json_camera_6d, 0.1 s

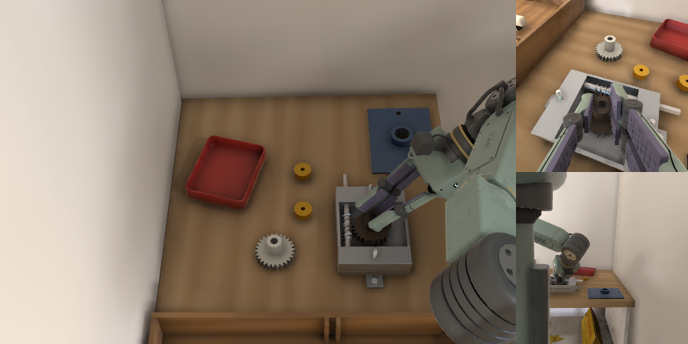R 174 59 1137, -72 58 36, -29 -74 61, 20. Camera 992, -6 -62 -78
{"arm": {"position": [0.174, 0.059, 1.137], "rotation": [-0.626, -0.338, -0.703, -0.288, -0.737, 0.611], "gripper": 0.020}}

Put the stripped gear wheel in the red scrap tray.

{"arm": {"position": [0.174, 0.057, 1.134], "rotation": [-0.627, -0.337, -0.702, -0.288, -0.738, 0.611], "gripper": 0.000}}
